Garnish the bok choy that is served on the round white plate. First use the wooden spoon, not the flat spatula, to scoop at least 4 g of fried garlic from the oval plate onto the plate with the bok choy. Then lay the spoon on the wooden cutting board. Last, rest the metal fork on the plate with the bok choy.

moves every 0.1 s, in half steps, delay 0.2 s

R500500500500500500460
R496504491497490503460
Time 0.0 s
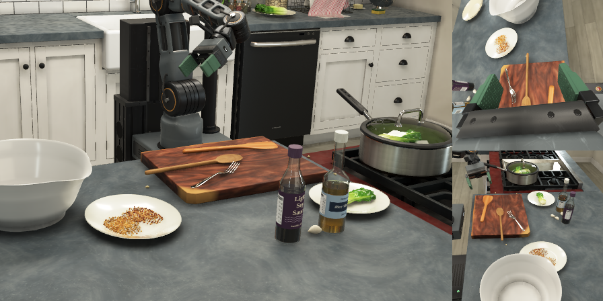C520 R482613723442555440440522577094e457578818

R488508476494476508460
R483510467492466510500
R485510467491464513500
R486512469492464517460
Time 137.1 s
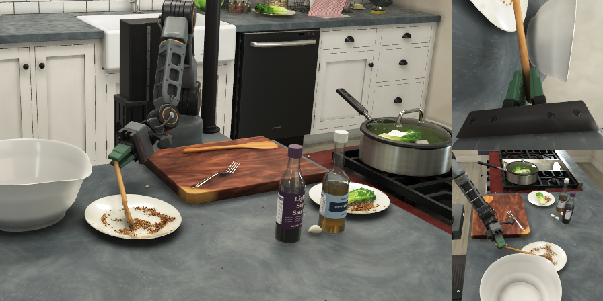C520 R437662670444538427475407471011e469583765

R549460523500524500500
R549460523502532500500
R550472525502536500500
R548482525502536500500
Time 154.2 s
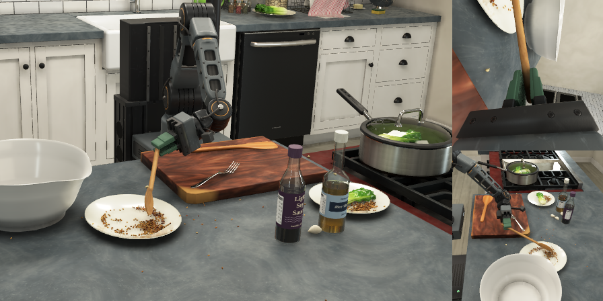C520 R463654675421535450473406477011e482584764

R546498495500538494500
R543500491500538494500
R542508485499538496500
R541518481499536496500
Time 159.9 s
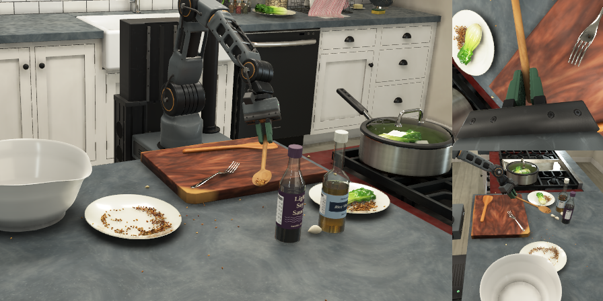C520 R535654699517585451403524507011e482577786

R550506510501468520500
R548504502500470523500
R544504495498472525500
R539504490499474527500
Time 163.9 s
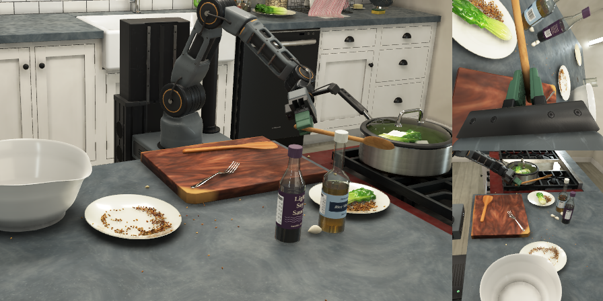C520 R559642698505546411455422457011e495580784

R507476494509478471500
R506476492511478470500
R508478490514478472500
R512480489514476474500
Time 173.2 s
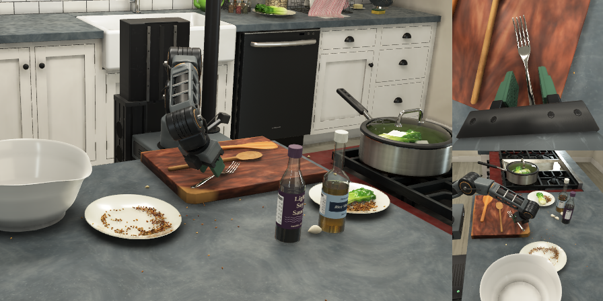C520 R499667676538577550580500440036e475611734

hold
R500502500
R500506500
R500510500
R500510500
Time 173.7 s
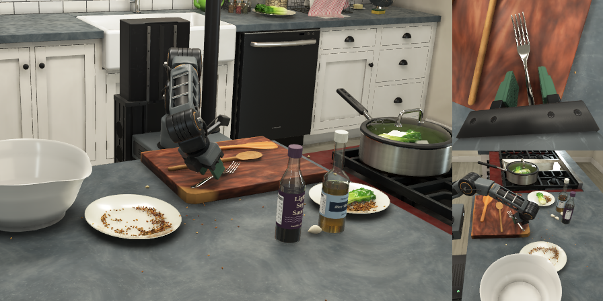C520 R499668676538578550580500440036e475612733

R500510500
R500510500
R500512500
R498512500
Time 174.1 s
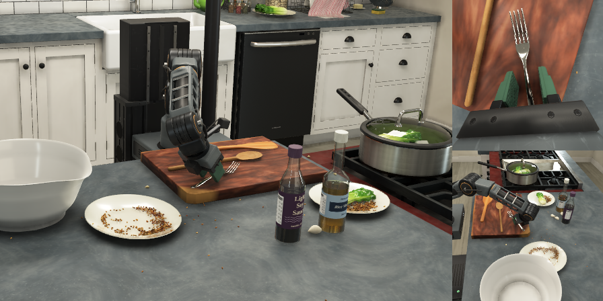C520 R499670676538578550580500440036e475612733

R500500500
hold
hold
hold
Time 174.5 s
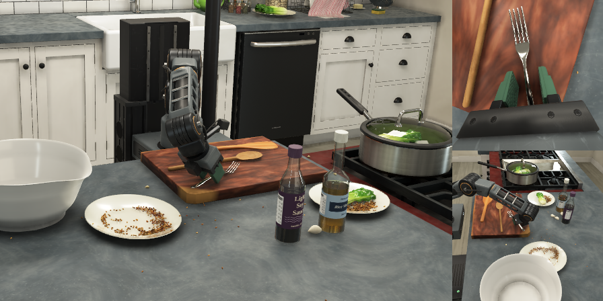C520 R499671676538578550580499440036e475612733

hold
hold
R500498500
R500496500500500500464
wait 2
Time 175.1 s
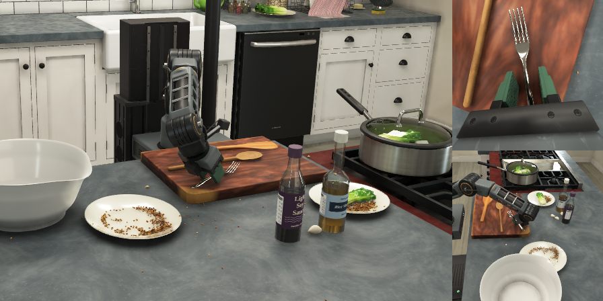C520 R499670676538578550580500440036e475612733

hold
hold
hold
hold
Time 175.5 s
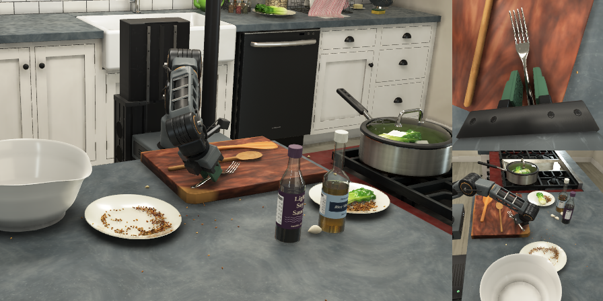C520 R499670676538578550580500440017e475612733

hold
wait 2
R500486500
R500472500
R500454500
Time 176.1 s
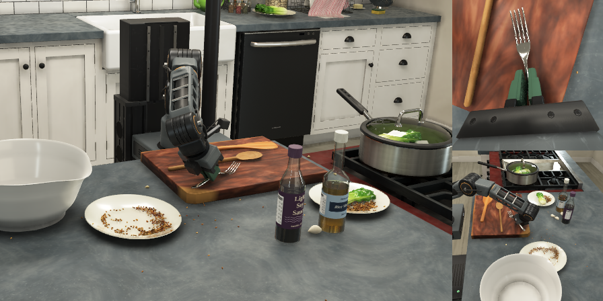C520 R499670676538578550580500440007e475612733

R504450501
R531456500497506505500
R564472500492514510500
R593484501491520513500
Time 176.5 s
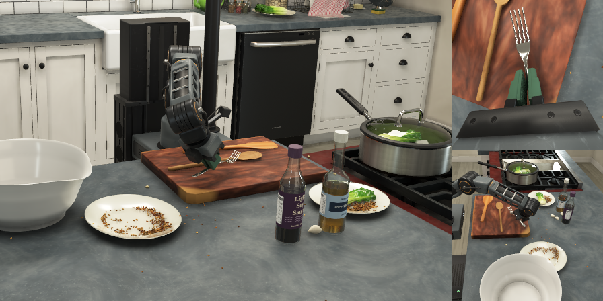C520 R500661676538578550579500439007e475610734

R604492503491526513500
R606498502490532511500
R603500501490536509500
R599500500491538506500
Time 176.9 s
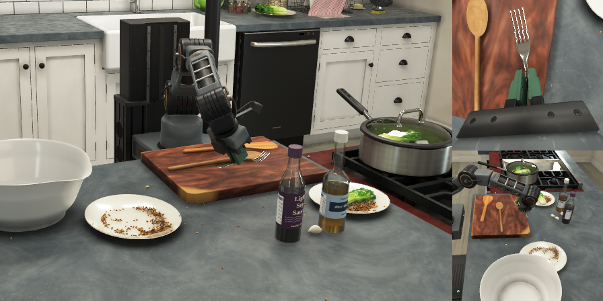C520 R519658677538584539569503427007e483606738

R597500500495538505500
R595500501494538501500
R597500500494538500500
R601500501495538497500
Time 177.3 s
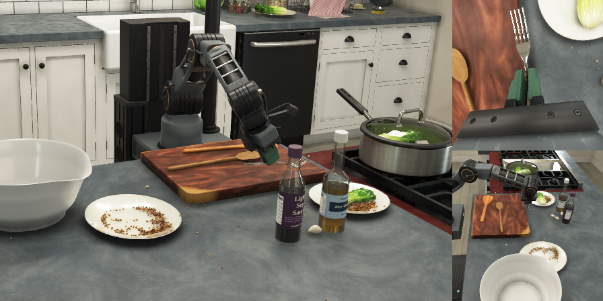C520 R540658677542587524547502412007e490602743

R605504500497536495500
R608512502498534492500
R603520501500530492500
R579540503503518495500
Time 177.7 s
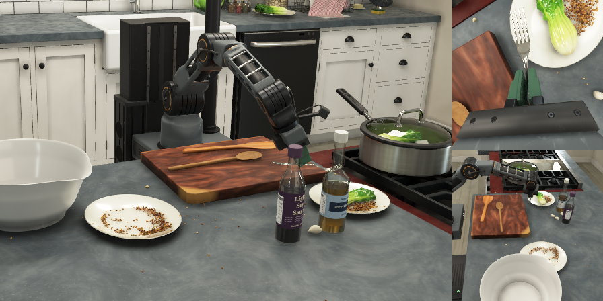C520 R561658677549587510523498403007e498602746

R550556502504504499500
R521544501
hold
R500500500500500500500
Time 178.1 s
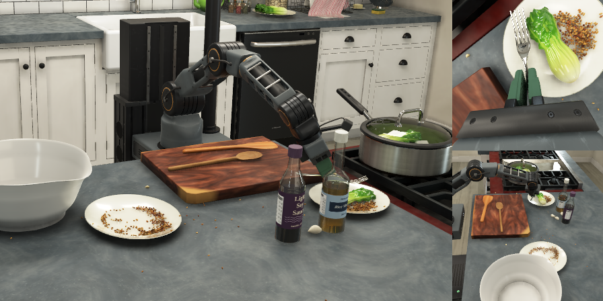C520 R575667678551585506513500401007e505608745

R500500500
R500502500
hold
R500504500
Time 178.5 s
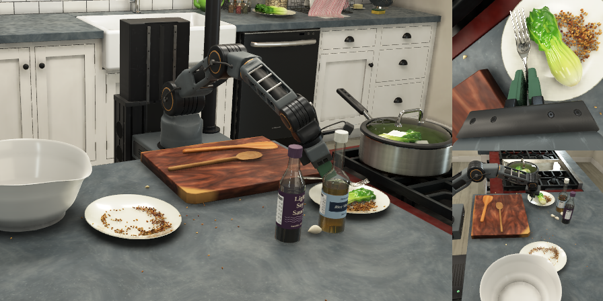C520 R576668678551586506513500401007e506610745

R502510500
R502512500
R502510500
R500510500
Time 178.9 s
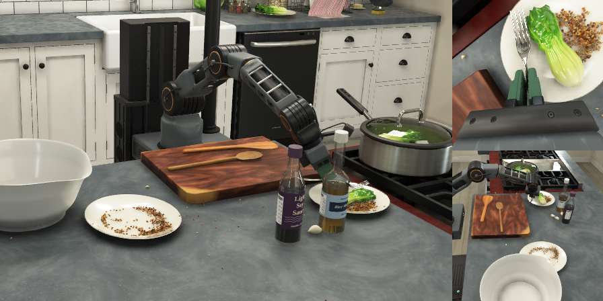C520 R576669678551585506513500401007e506610744

R502512500
R500510500
R500510500
R500510500
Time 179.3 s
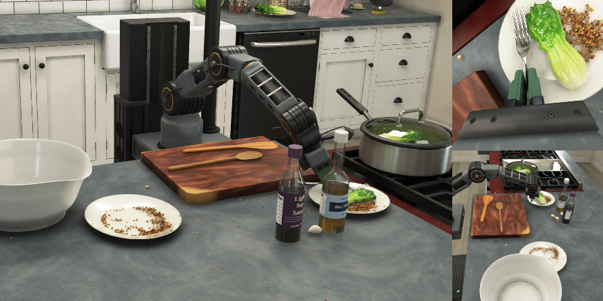C520 R576671678551586507513500401007e507611744

R500510500
R500512500
R500512500
R500500500
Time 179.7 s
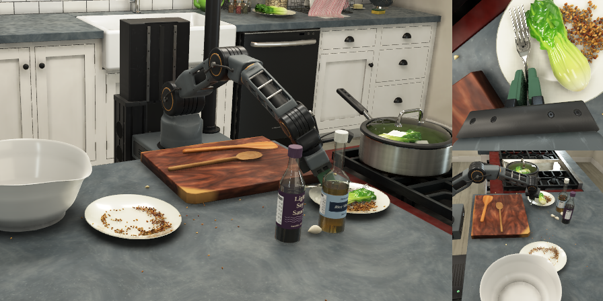C520 R576673678552585506513500401007e507611744

hold
hold
hold
hold
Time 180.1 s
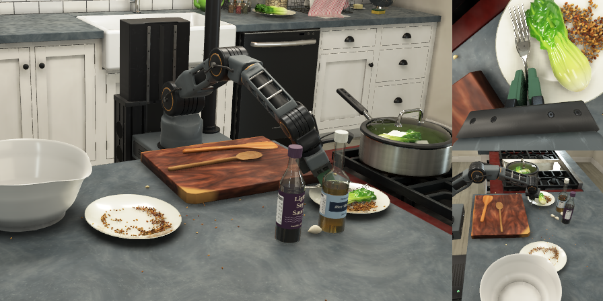C520 R576673677552585506513500401007e507611744

hold
R500500500500500500515
hold
hold
hold
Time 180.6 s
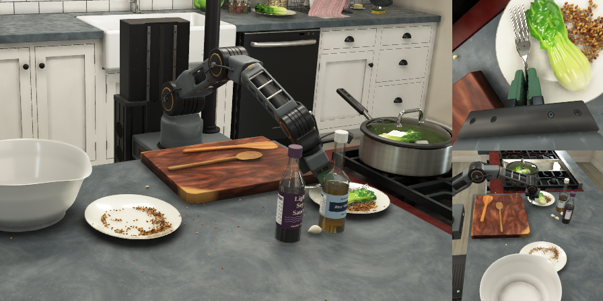C520 R576673677552585506513500401007e507611744

hold
hold
hold
R498492500
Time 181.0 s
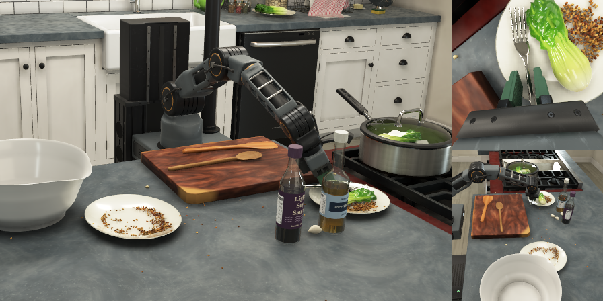C520 R576673678552585506513500401022e507611744

R496482499
R491464498
R483446498500500500540
R470428495500500500540
R455420493500500502540
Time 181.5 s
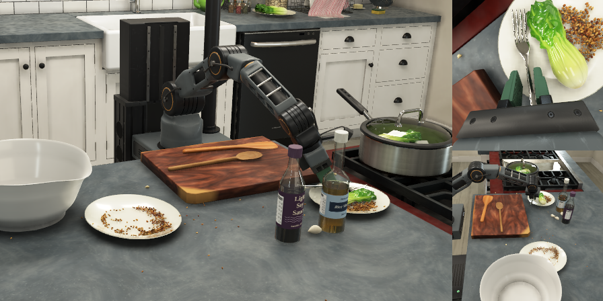C520 R575670677552585506513500401022e506610744

R446420491500500502540
R442424492500500500540
R443434494500500500540
R445444493500500500540
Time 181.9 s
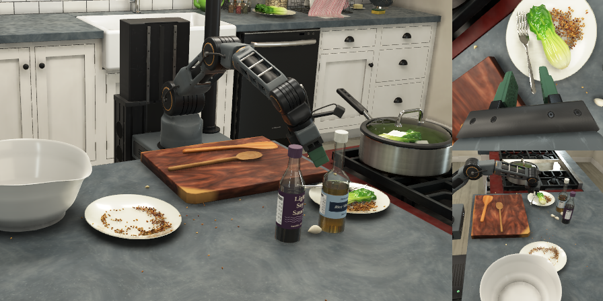C520 R567654676551586506513500401043e501604747

R457460494502500500533
R470476495
R485488498
R494496500
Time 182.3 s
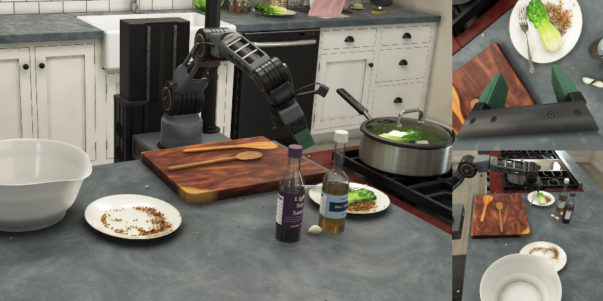C520 R556642675551586506512500401079e495599748

hold
hold
hold
hold
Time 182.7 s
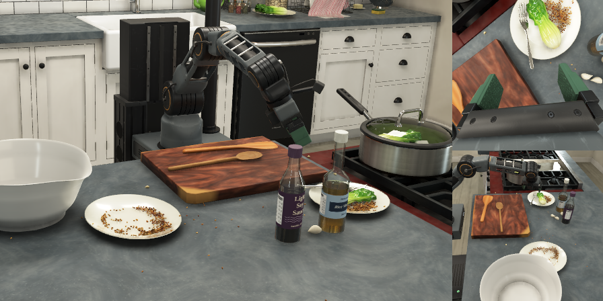C520 R554641675551586507513500401094e494598749

hold
hold
hold
hold
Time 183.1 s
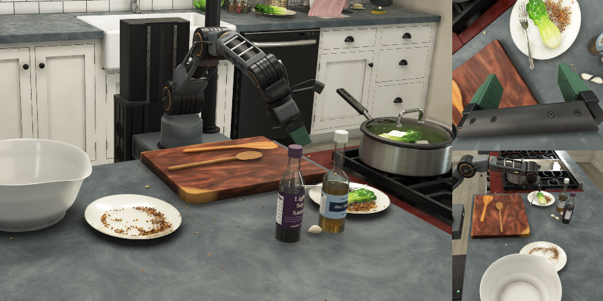C520 R554641675551586507513500401094e494598748

hold
hold
hold
hold
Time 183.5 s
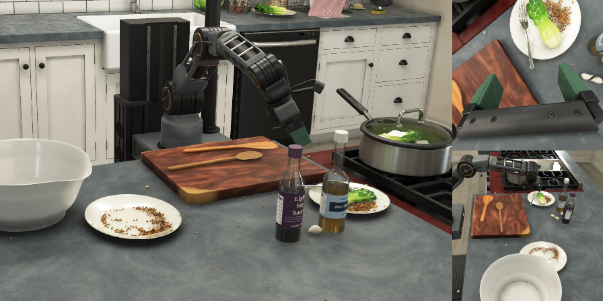C520 R554641675551586507513500401094e494598748

done
